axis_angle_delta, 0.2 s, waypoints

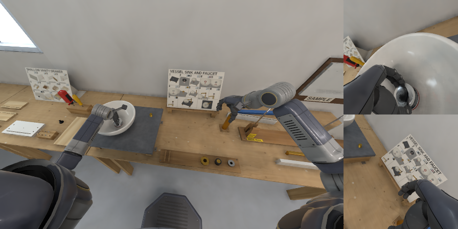R 518 -207 1103, 0 0 -100, 88 48 0, 70, tips 15 4 125, 23 89 126, 6 89 125, -10 40 66, -21 39 60. L 537 441 921, 0 0 -100, -83 -56 0, 46, tips 15 -16 124, 24 -76 125, 6 -77 125, -10 -43 56, -22 -42 51. Base. Camera 111 10 1540, 65 8 -76, 13 -99 0

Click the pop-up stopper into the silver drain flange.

right position: 0.0 0.0 0.0; thumb: 0.0 0.0 0.0; index: 0.0 0.0 0.0; middle: 0.0 0.0 0.0; ring: 0.0 0.0 0.0; little: 0.0 0.0 0.0
left position: 0.0 0.0 -0.8; gripper: 3.1; thumb: 0.5 -4.7 -1.8; index: -0.3 2.4 -0.7; middle: 0.0 2.4 -0.9; ring: 0.0 0.0 0.0; little: 0.0 0.0 0.0
base: 0.0 0.0 0.0
